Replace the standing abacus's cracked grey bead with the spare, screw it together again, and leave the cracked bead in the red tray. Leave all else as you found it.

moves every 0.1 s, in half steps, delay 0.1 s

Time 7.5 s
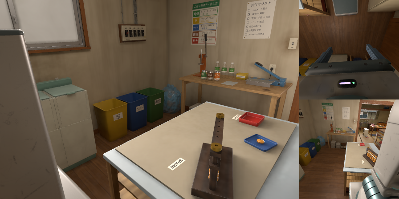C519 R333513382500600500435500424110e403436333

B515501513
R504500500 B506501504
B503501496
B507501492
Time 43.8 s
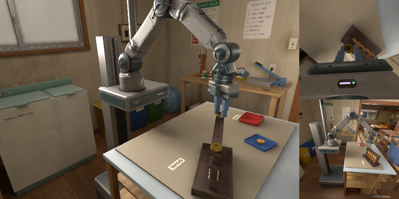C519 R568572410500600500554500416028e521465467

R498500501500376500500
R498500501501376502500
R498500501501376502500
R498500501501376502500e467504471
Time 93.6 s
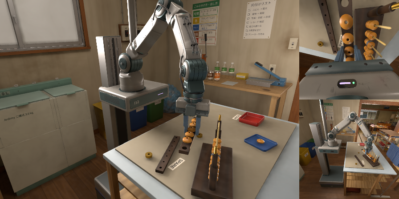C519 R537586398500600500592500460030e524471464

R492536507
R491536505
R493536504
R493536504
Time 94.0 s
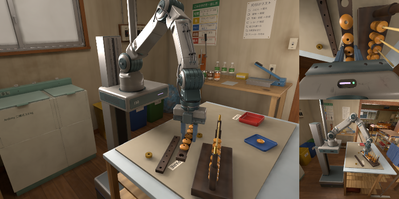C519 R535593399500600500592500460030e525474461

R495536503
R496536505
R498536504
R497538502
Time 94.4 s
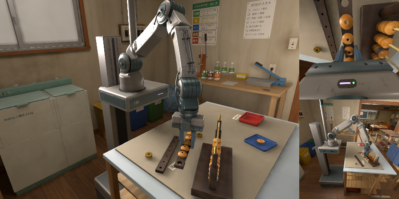C519 R534601400500600500592500460030e526478458

R497536499
R498536501502500499500
R499536503
R498536501
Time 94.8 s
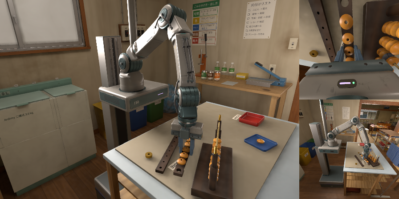C519 R534609400500600500592500460030e526483454

R500532500
R500524500
R500516500
hold
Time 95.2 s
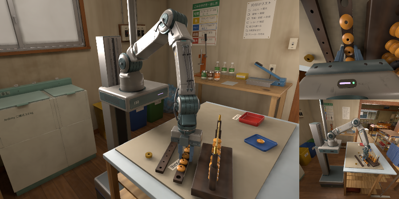C519 R534616400500600500592500460030e527486452

hold
hold
R500500500500500500512
hold
hold
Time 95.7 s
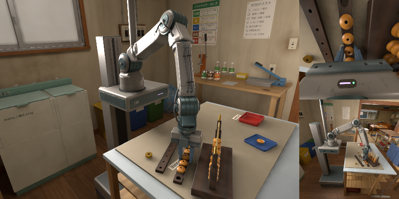C519 R534616400500600500592500460042e527486452

hold
R500490500
R500472500
R500444500500500500505
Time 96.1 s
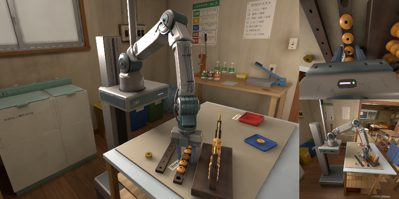C519 R534615400500600500592500460042e527486452

R502416499
R505400497
R509394495
R517396490
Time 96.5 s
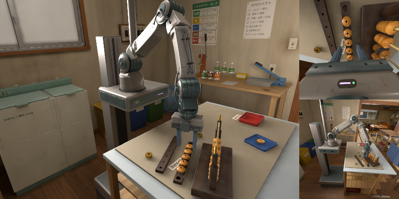C519 R535594400500600500592500460047e524473461

R525398483
R535406473
R547416466
R563436457
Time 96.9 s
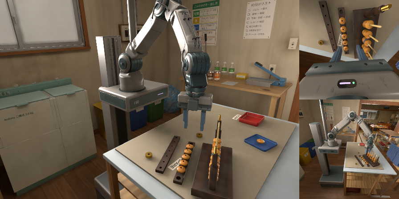C519 R542574394500600500592500460047e523468466

R572460449
R567486452
R551508464
R529518478
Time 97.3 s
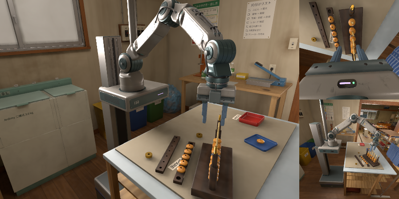C519 R555570385500600500592500460047e528476461

R511516491
R502512499
hold
R500504500
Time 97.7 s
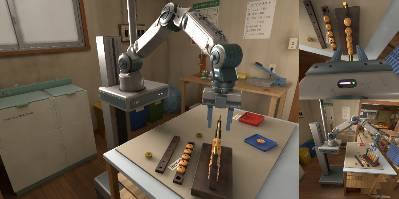C519 R557572384500600500592500460047e529479460

hold
hold
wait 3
R499518498
R499540498e510520494
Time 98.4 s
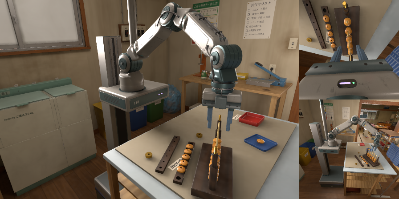C519 R557573384500600500592500460047e529479460

R499564498500498500500e514530487
R500576500e513534483
R498578501e512536481
R499568498e509534483
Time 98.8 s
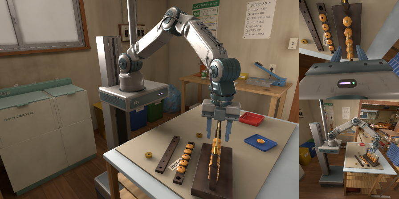C519 R557586384500600500592500461047e532486456

R500548500e506526487
R500530500e503516494
R498516501e502508496
R500508500e501504497
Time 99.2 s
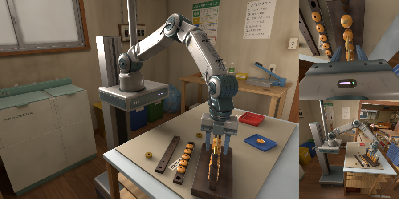C519 R557596384500600500592500461047e533490455

Re500500500
hold
R500498500501500497465
hold
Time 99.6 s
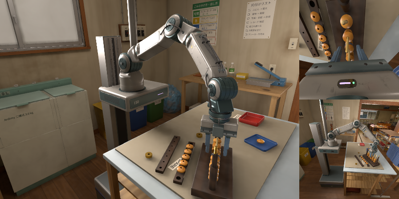C519 R557596384500600500592500461047e532490454

R499500498500500500500
R500500500
hold
hold
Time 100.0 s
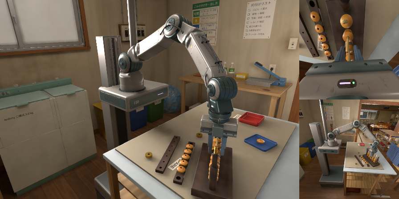C519 R557596384501600500592499461029e532490454

R500480500
R500458500
R500438500
R498428501
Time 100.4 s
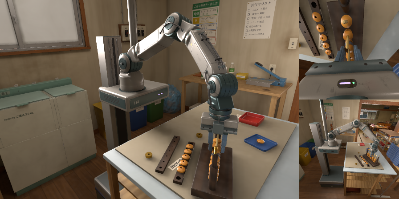C519 R557591384501600500592499461029e531486456

R500422500
R501422502
R514432504500502500500
R531448510500506500500
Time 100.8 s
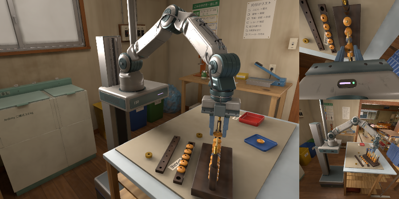C519 R557575384501600500592499461029e529479460

R563470517500518500500
R587492526501528502500
R598514529501534502500
R594532526500536500500
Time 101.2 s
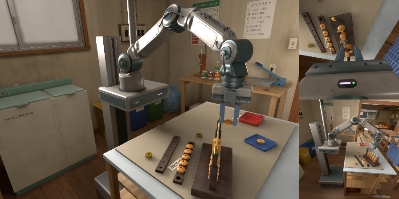C519 R568569387501600500587500450029e533481462

R586550524499538498500
R579562524499538498500
R569574520500538500500
R557584515500538500500
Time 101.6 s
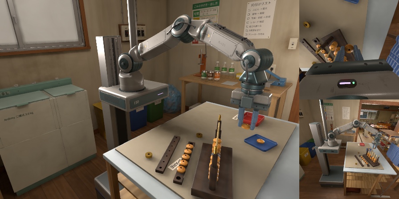C519 R589580394500600500568500426029e545497464

R544592512500536500500
R533596509499536498500
R522598506499532498500
R514594504500526500500e515576498
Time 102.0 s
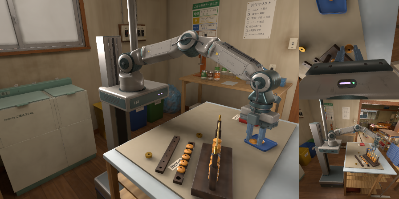C519 R597600396500600500546500411029e550513463

R506574503500516500500e510558497
R504554502
R502530499
R499518498
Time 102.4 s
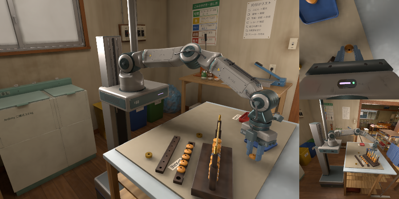C519 R599615397500600500537500407029e551522462

hold
hold
hold
R500500500500500500513
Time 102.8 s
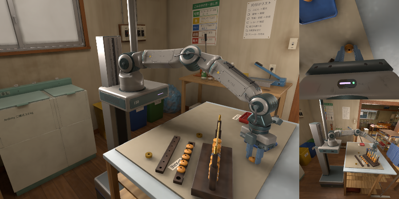C519 R599616396500600500537500407029e551523462

hold
hold
hold
R498496501
R498476501
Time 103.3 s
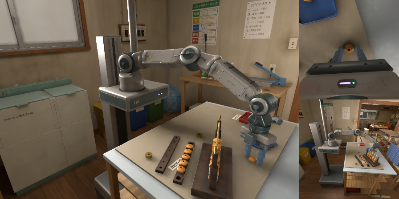C519 R599616396500600500537500407042e551523462

R500452500500502500460
R500420500501504497460
R498400501501506495473
R496386500503508489500
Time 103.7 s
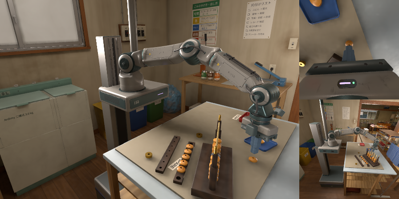C519 R599601396502600500535500406000e550511464

R491384501506512487500
R488384500507516484500
R486386499505518481500
R481386499505518481500
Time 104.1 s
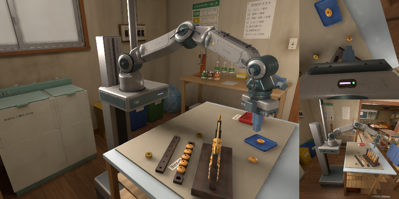C519 R597577396514599503525500403000e544492466

R476388498505518481500e462422518
R468390498504518479500
R462392499504518479500
R451396496502518480500
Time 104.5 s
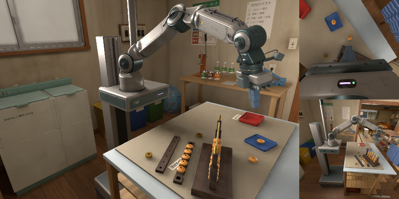C519 R591556396527596503513500401000e537480469

R440404493502518480500
R426420492502518480500
R413438490501518481500
R405474488500518479500
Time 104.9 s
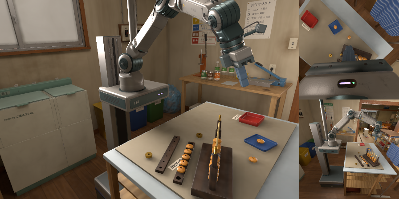C519 R575536394543590499498500400000e521461474

R402512487500518479500
R412552489498518480500
R428578488498518480500e473496481
R446594490498518480500
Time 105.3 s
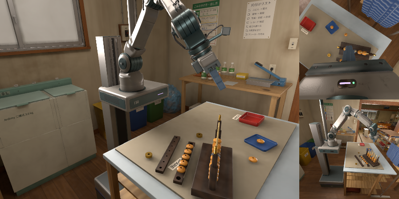C519 R559542392554584493486500401000e512455475

R459602489496518481500
R468606489493518481500
R476610491493518481500
R485610490493518481500e503552438
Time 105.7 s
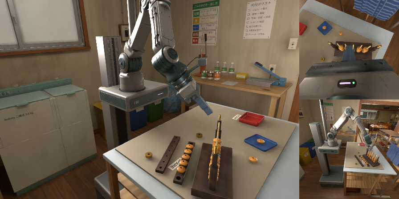C519 R550566390565574481472500404000e508461463

R492610491494518482500e511562436
R496610493494514485500e516572435
R496608493496510489500e518578439
R499592494496508493500
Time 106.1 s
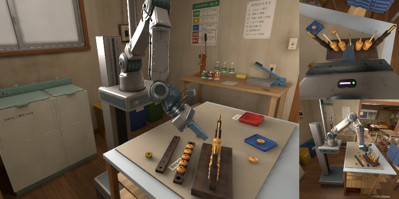C519 R548590388570566472462501407000e511476449

R504570495497504495500
R506544499
R505526497
R505510497
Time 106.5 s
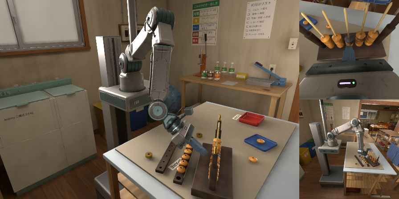C519 R549601387571564470461500408000e513485444

R504504500
hold
hold
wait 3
R510500497501502502500
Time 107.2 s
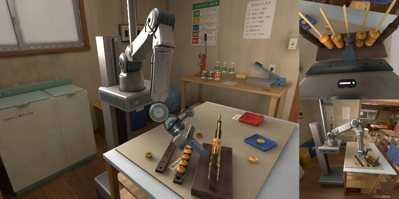C519 R550601387571564470461500408000e514485444

R517500497
R516500495
R505500493
R499498491
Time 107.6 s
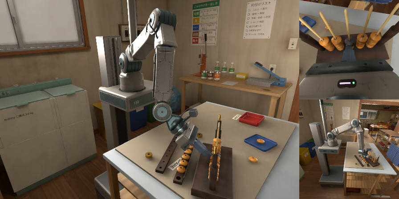C519 R552602386570565470460500408000e515485444

R500498493498500501529
R502500499
R502500503
R505500501
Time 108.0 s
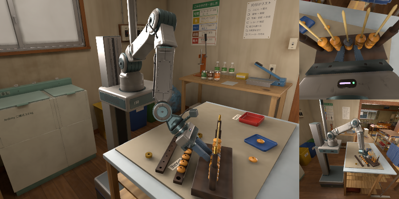C519 R552601386570565469460500408029e515485444

R511498496
R515500494
R510502494
R509500495
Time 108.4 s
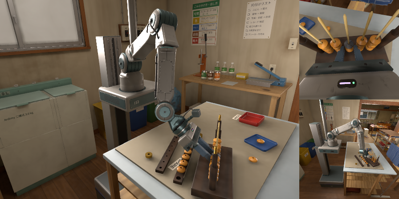C519 R555601385570565469460500408029e516486445

R508500498
hold
hold
R502500499500500500497
